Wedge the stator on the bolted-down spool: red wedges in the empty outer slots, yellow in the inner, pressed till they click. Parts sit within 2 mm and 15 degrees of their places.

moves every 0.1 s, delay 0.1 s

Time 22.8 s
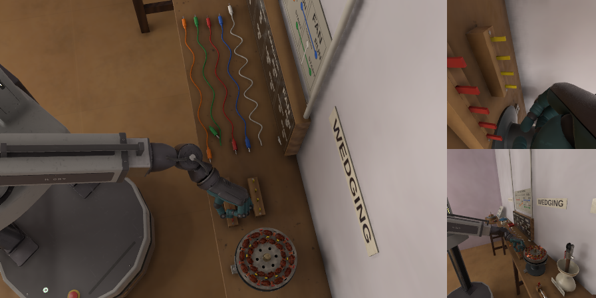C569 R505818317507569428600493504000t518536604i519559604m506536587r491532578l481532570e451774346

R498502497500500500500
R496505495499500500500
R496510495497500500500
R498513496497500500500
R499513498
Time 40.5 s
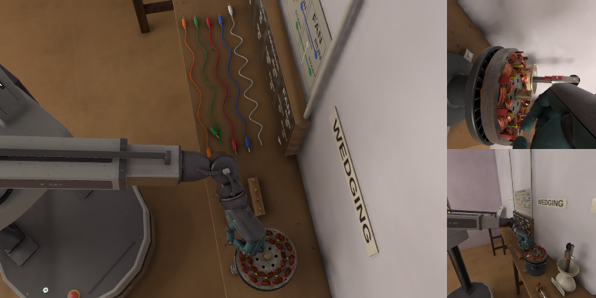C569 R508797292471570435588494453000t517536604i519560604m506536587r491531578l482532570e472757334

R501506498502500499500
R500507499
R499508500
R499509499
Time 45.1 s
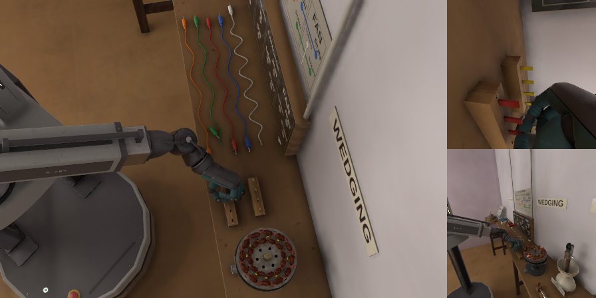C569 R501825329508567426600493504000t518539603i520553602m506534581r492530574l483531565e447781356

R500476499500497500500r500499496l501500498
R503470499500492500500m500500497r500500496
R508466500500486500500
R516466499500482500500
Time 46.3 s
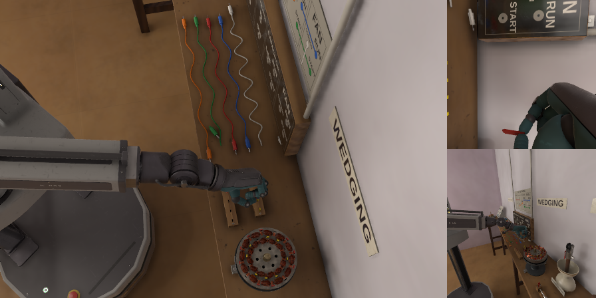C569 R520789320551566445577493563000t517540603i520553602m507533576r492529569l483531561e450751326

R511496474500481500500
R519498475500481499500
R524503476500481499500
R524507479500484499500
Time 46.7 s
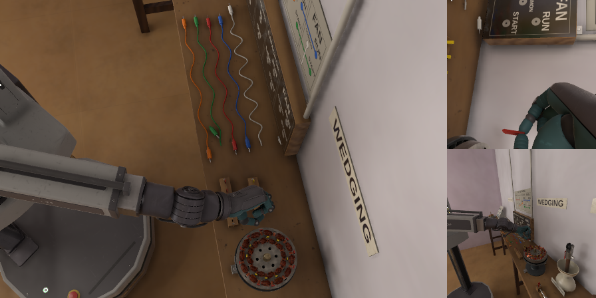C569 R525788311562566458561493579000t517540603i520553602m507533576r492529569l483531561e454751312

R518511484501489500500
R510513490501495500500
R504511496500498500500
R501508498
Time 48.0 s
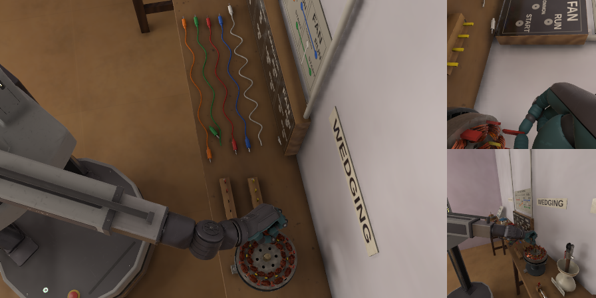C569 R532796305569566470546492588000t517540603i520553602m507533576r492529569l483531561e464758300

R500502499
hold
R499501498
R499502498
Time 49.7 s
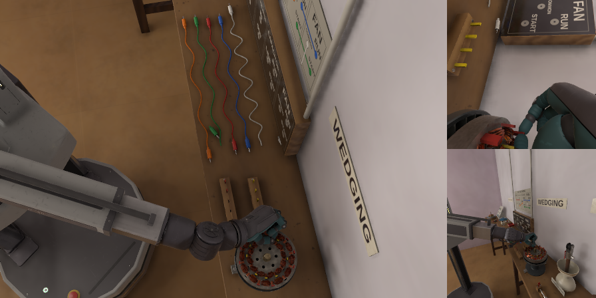C569 R532799305569566470546492588000t518539604i520553603m507533576r492529569l483531561e464761300

Rt500499500i500501500r500500499
Rt500498500i500501500r500500499
Rt500496500i499503501
Rt500497500
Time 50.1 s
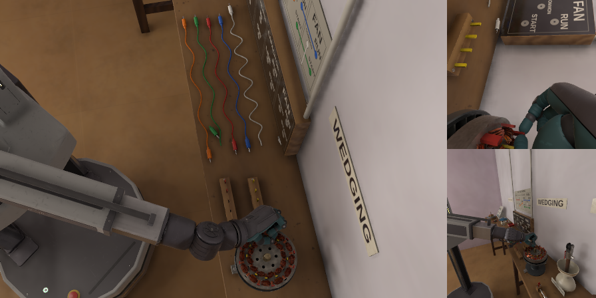C569 R532799305569566470546492588000t517538604i520555603m507533576r492529570l483531561e464761300

hold
hold
hold
R500497498
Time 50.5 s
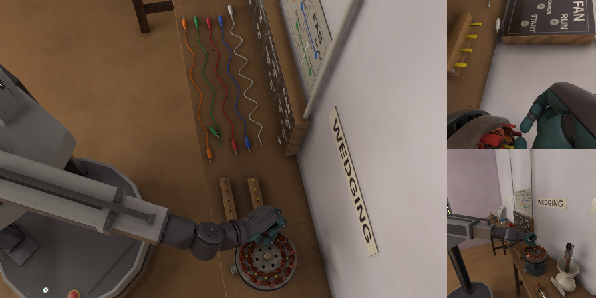C569 R532799305569566470546492588000t517535604i519557604m507533576r492529570l483531561e464761300

R500494499501500501500
R500492500501500503500t500501500i500502500m500501503r500500502l500500502
R501493502500500503500m500500505r500501503l499501504
R502496504500500503500t500502500m500501506r499501506l499501505
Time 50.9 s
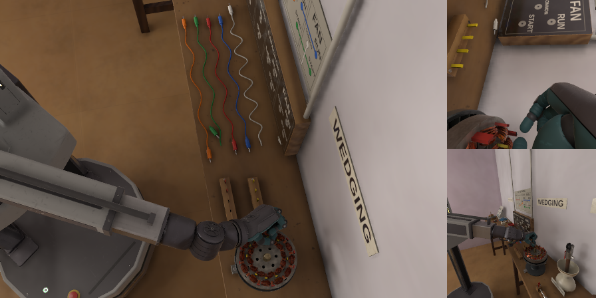C569 R532797305567568470546493588000t517535604i519558604m507534577r492529571l483531562e465758301

R503499505501500503500t500501500m500501506r499501503l499501505
R502502504501500503500m500501503r499501503l500501502
R501505502m500501503r500501503l500501502
R500507499m500501503l500501502
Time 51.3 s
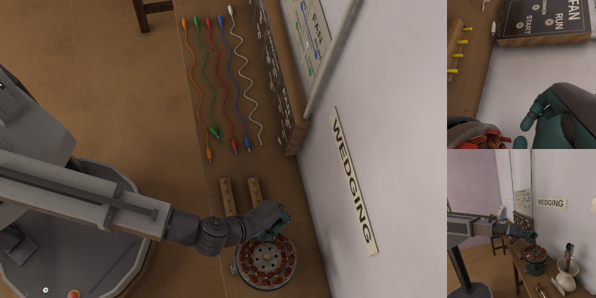C569 R533797307564571471547494588000t518536604i519559604m507534583r491531576l482532567e467757302

R500508498l500500504
R499509497m500501502l500500503
R500509497
R501508498t505497504
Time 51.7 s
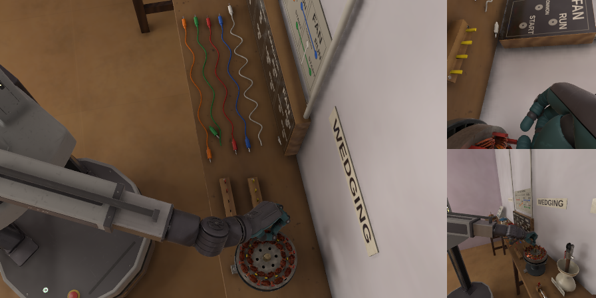C569 R533799307564571470547494588000t514539601i519559604m507535586r491531578l482532570e467759302

hold
R501506499t507496505
Rt508495506
R501504499t509495507
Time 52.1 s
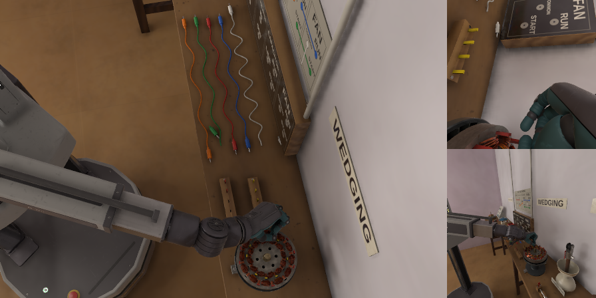C569 R533799307564571470547494588000t513539600i519559604m507535586r491531579l482532570e467759302

R502499500t510494507
R501492503501501500500t510494507
R495484509501503500500t509494506
R487480515500507500500
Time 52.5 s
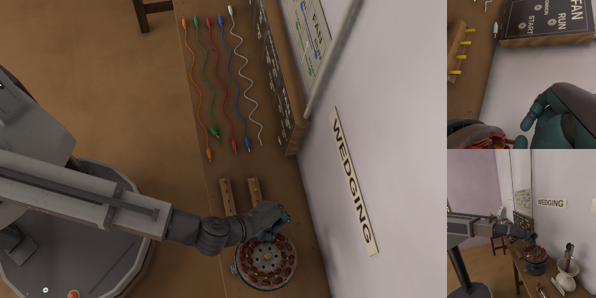C569 R533797308563571470548494588000t521535606i519559604m507536587r491531579l482532570e466755304

R479484520500513499500t498501499
R475492523500517499500t494503497
R473498523499519500500t494504496
R476500523499519500500
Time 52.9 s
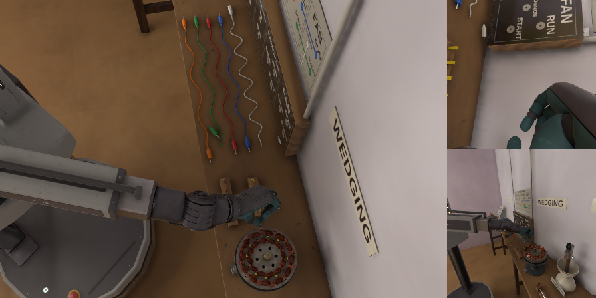C569 R524791317557571458564494577000t520535606i519559604m507536587r491531579l482532570e454752320

R485503524500519500500
R492506524500519500500
R492511524500519499500
R487516523500519499500
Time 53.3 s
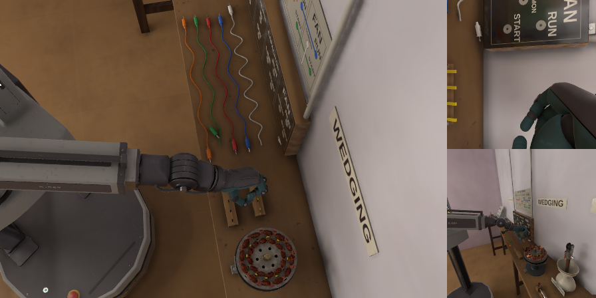C569 R517793327543571444582495557000t518536604i519559604m507536587r491531579l482532570e449754337

R482520520500519499500
R478524516500520500500
R474526510500520500500
R474528505500519500500
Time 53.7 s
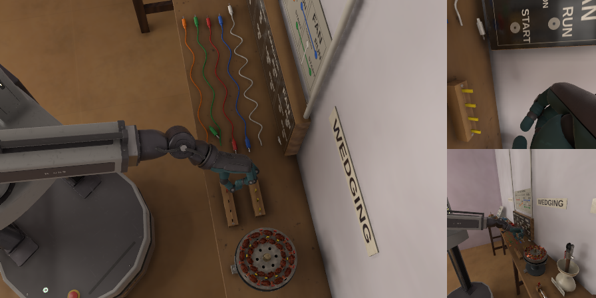C569 R508803335526571434595494532000t518536604i519559604m507536587r491531579l482532570e445762352

R480530502500519500500
R488531501500517500500
R495530500500512500500
R498527499500506500500
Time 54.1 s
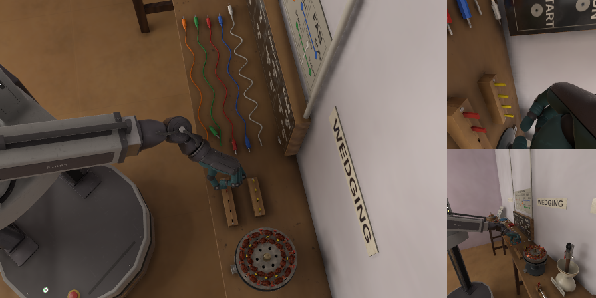C569 R500815336510570430600493507000t518536604i519559604m507536587r491531579l482532570e446773360

R499522499
R500516499501501501500
R501510499
R500506499
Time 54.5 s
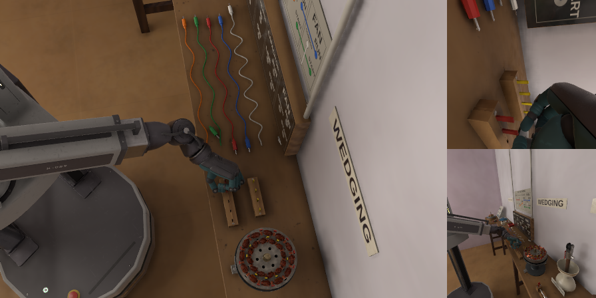C569 R500824336507570429600494504000t518536604i519559604m507536587r491531579l482532570e447779361

R500503499500500500500
hold
hold
Rt500499500
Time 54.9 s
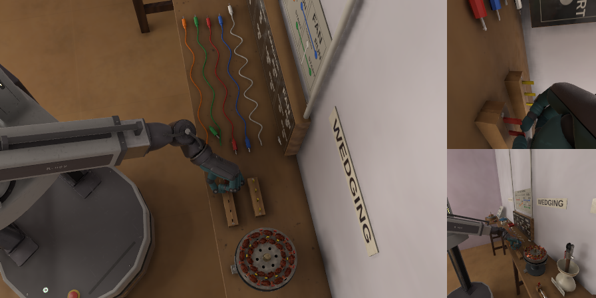C569 R500825337507570429600494503000t518536604i519559604m507536587r491531579l482532570e447780361

Rt499503500i500497500
R500500498i500496499
Rt500504500i501496499
Rt500503500i500496499
Ri500497499
Rt500499499i500499500r500500499
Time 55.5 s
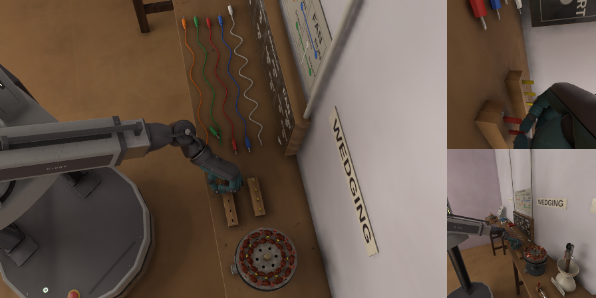C569 R500825336507570429600494503000t517540604i519555603m507536587r491531579l482532570e447780361

Rt501500498i501498499m500499497r500499496l501500498
Rt501501498m500498496l501499496
Rt501503498i501497498m500498496r500499496
Rt500503499m500498496r500499496l501499496
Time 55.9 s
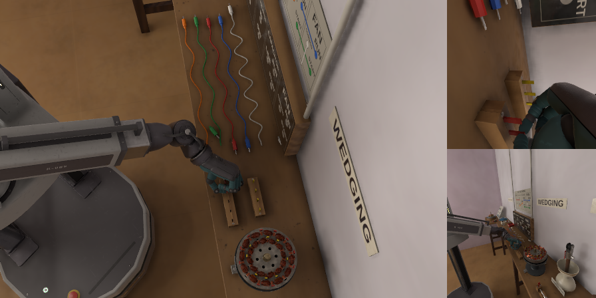C569 R500825336507570429600494503000t518539603i520554603m507535584r491531576l482532568e447780361

R500497499m500499496r500499496l501499496
R500493499i500498499m500499496r500499496
R500485499m500500497r500499496l501500498
R500477499500499500500m500500497r500499496
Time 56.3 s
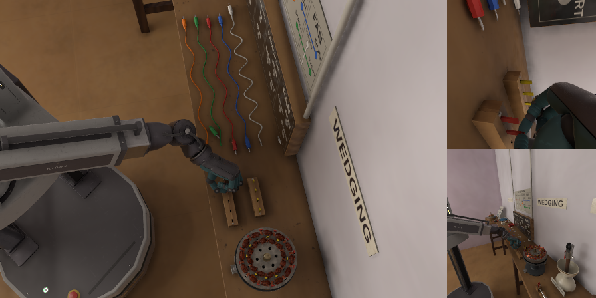C569 R500823336507570429600494504000t518540603i520554602m507533579r492529572l483530563e447777361

R500467498500497500500
R500459497500494500500
R507455494500492500500
R516455491500491500500
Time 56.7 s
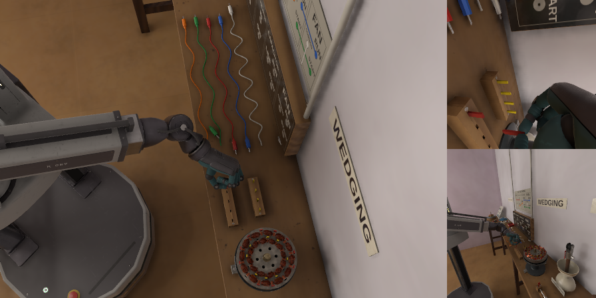C569 R500811336510570430599494508000t517540603i520554602m507533577r492529570l483531561e445767359

R523459482500490500500
R525463471500490499500
R522473458500490499500
R518485449500490499500
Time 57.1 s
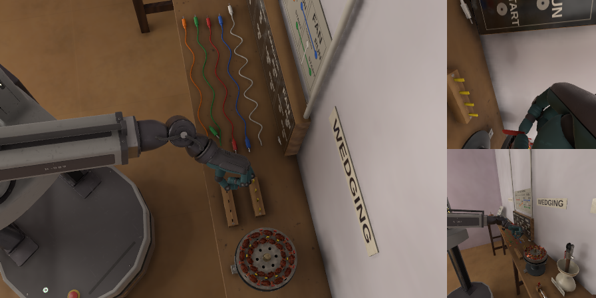C569 R508793329520571432597494522000t517540603i520554602m507533577r492529570l483531561e448753350

R513493444500490499500
R509497442499491500500
R503499443499491500500
R499499445500490499500
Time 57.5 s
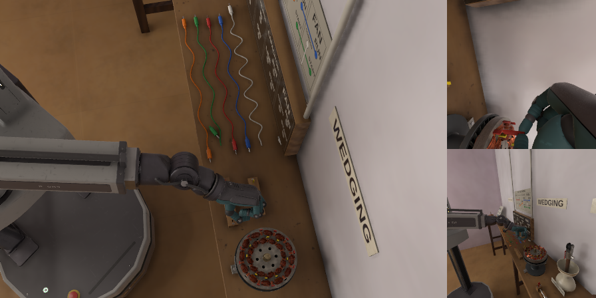C569 R515789304530570436593494537000t517540603i520554602m507533577r492529570l483531561e450750322

R495499449500490500500
R493499454500491500500
R494502461500493500500
R496506469500494499500
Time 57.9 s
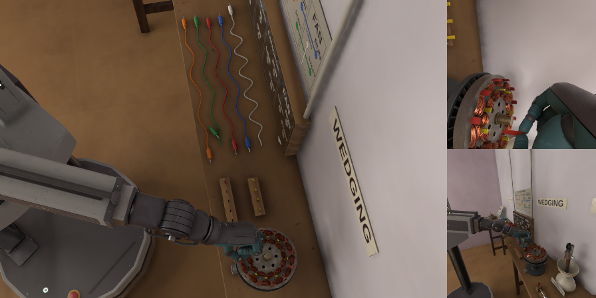C569 R513788284539570440587493549000t517540603i520554602m507533577r492529570l483531561e447750303

R498512478500496500500
R500515486
R501513493
R500509497
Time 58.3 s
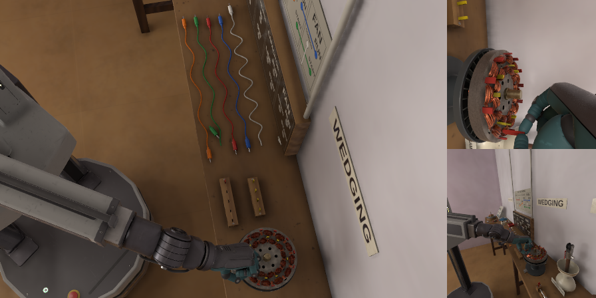C569 R513793276542570442585493553000t517540603i520554602m507533577r492529570l483531561e447754296

R500505499
R500502499
R500500499500499500500
hold
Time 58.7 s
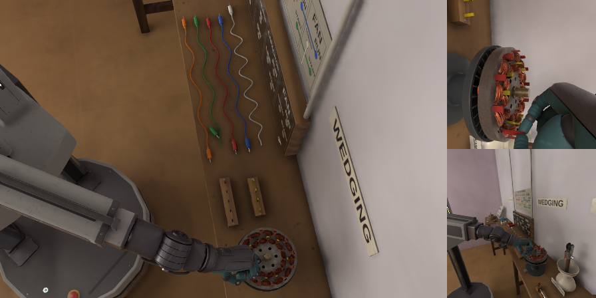C569 R513795276542570442585493553000t517540603i520554602m507533577r492529570l483531561e447755296

R500500499500500500500
hold
hold
hold
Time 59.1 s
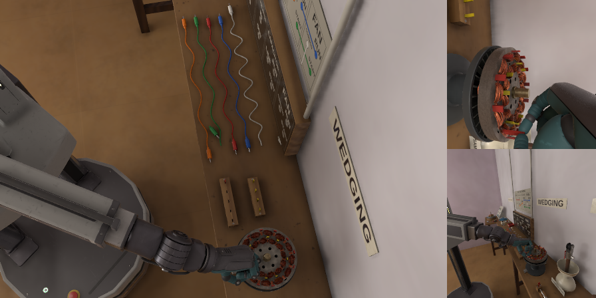C569 R513795276542570442585493553000t517540603i520554602m507533577r492529570l483531561e447755296

R500501499
R500503498
R499504498
R499504499
R500503499
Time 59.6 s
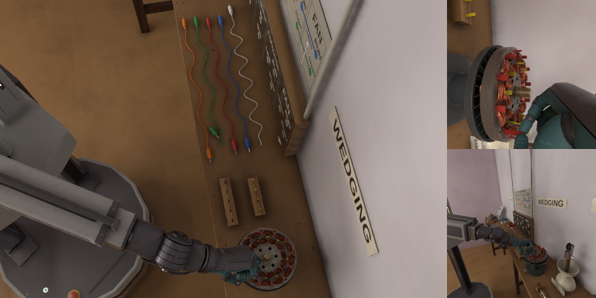C569 R513796276542570442585493553000t517540603i520554602m507533577r492529570l483531561e447756296

R500502499
R500502499
hold
R500502499
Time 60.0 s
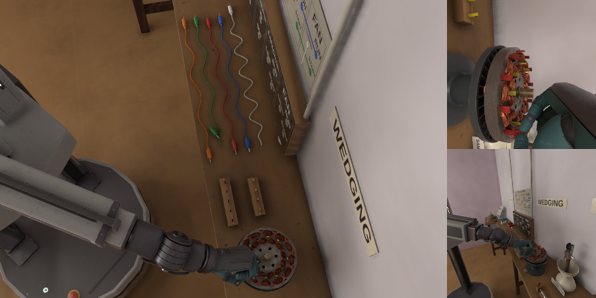C569 R513797276542570442585493553000t517540603i520554602m507533577r492529570l483531561e447757296

R500504498
R500505498
R500504499
R500503499
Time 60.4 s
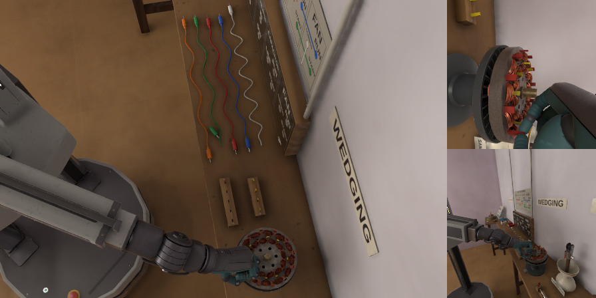C569 R513799276542570442585493553000t517540603i520554602m507533577r492529570l483531561e447758296

hold
hold
hold
hold
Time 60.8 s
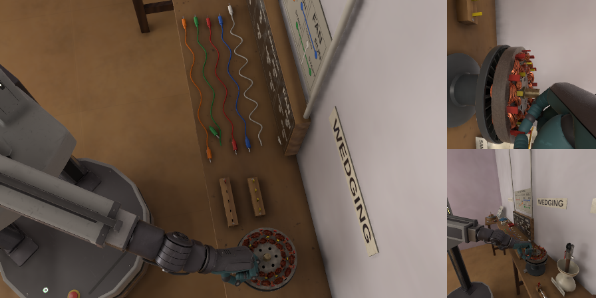C569 R513799276542570442585493553000t517540603i520554602m507533577r492529570l483531561e447759296

Rt501502499m500500499
Rt500501500i500499500m500500499r500500499l501500500
Rt500499500i500501500m500500501r500500499l499500500
Rm500500501r499500500l500500501
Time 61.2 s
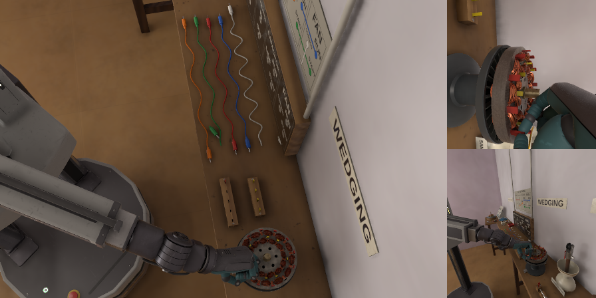C569 R513799276542570442585493553000t518539604i520554603m507533576r492529569l483530561e447759296

Rt500499500i500501500r499500500l500500501
Rt500498500i500501500r500500501l501500500
Rt500497500i500503501r501500500
Rl501500500
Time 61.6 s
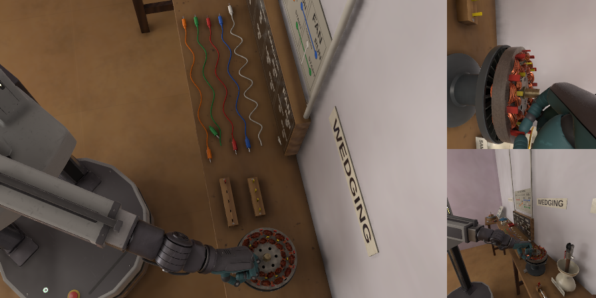C569 R513799276542570442585493553000t517537604i520556603m507533577r492529570l483530561e447759296

Rt500499500i499503501m500501505r500501503l500500502
Rt500501500m500502507
R500499499m500503507l499502508
R500497499m500501503r499502505
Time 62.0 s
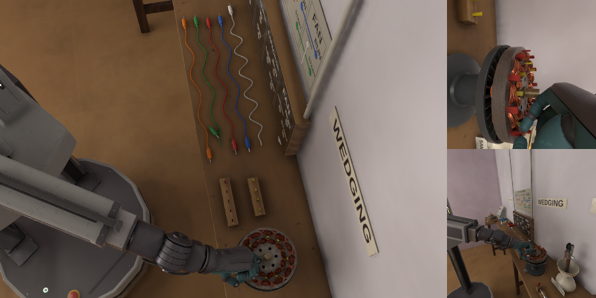C569 R513799276542570442585493553000t517536604i519559604m507534582r492530573l483530563e447759296

R500494499m499501503r500501503l500502506
R501493499r500501503
R502493501501500501500r500500501
R504495503m500501501
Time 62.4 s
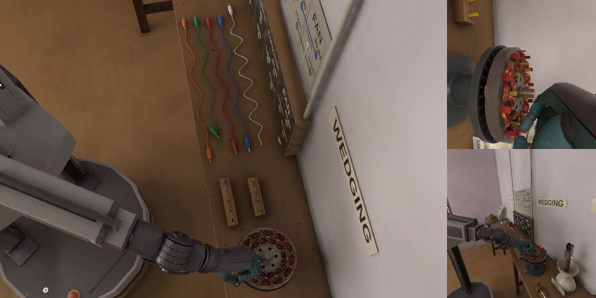C569 R513797276542570442585493553000t517537604i519559604m506536586r492531578l482532570e447757296

R505499504l500500501
R504503502
R502506500501500500500
R500507498
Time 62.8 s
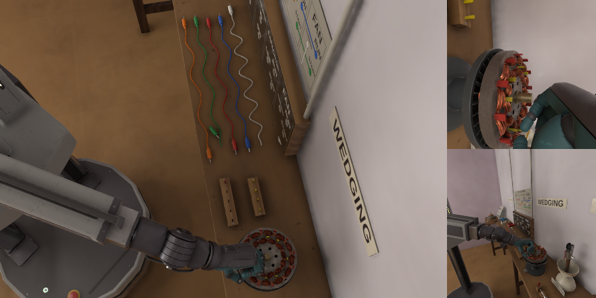C569 R515797278541571443585494553000t517537604i519559604m506536586r492531578l482532570e449757297

R499508498
R499509498
R499509498t503497503
Rt505496504
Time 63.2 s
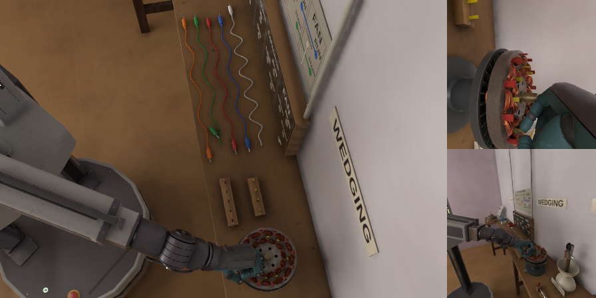C569 R514799278541571443585494553000t513539600i519559604m506536586r492531578l482532570e449758297

R501506498t507496505
R501506498t508495507
Rt509494507
R501504498t510494507
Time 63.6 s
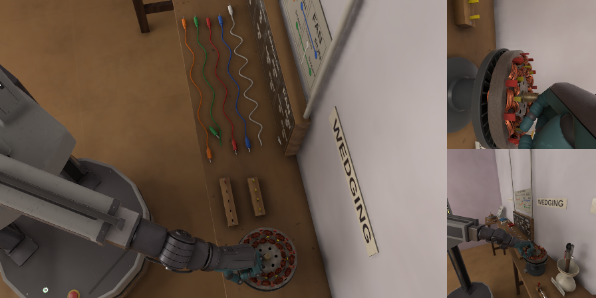C569 R514799278541571443585494553000t513540600i519559604m506536586r492531578l482532570e449758297

R502499499t511493508
R502492503t511492508
R501483513500501500500t509492507
R499479525500503500500
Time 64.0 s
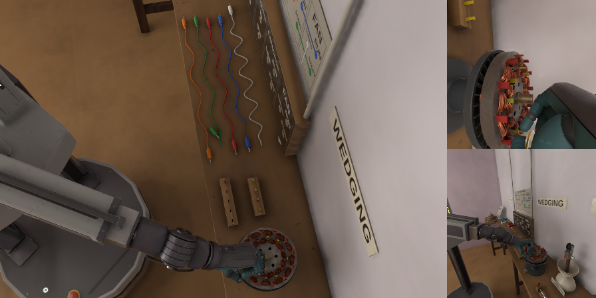C569 R515795280540572443585494552000t523533608i519559604m506536586r492531578l482532570e449755299

R499484538499506499500t498501499
R501495546499509500500t494504496
R502501550500510500500t494505496
R501502552500511499500t496503497
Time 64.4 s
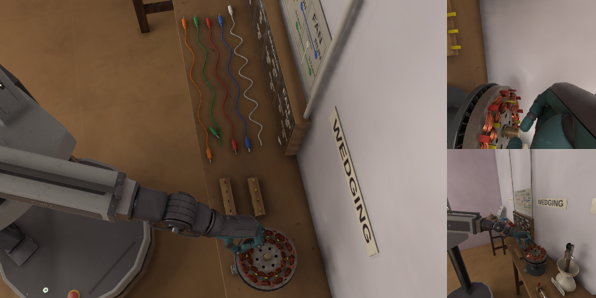C569 R514792299533571438590495543000t520535605i519559604m506536586r492531578l482532570e449752318

R498501553500511499500
R494501554500510499500
R488501554500510500500
R483505552500510500500
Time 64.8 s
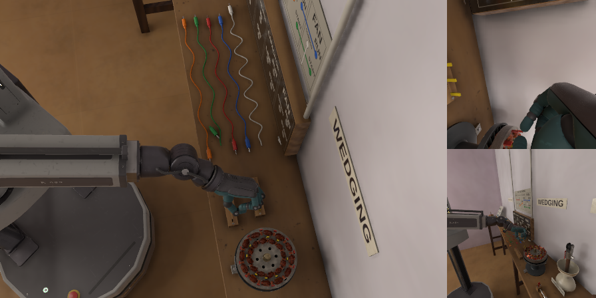C569 R512792319526570434595494530000t518536604i519559604m506536586r492531578l482532570e450753336

R479513547500510500500
R476523540501510500500
R477532529501510500500
R481537518500510500500
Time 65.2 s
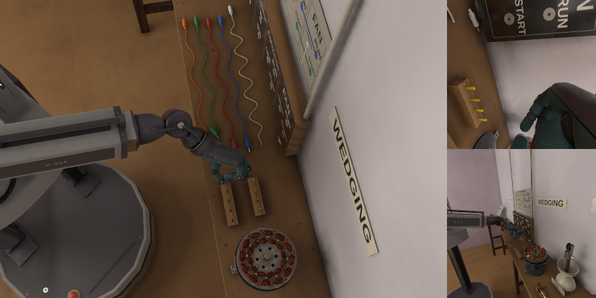C569 R502801339515570430599493514000t518536604i519559604m506536586r492531578l482532570e444760360

R489539511500509501500
R496537506501507501500
R500533503
R500527500
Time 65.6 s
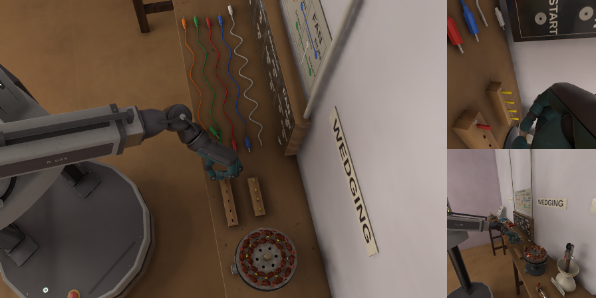C569 R499817343508570429600494504000t518536604i519559604m506536586r492531578l482532570e445773366

R500522499500501500500
R500516499
R500511499
R500506499
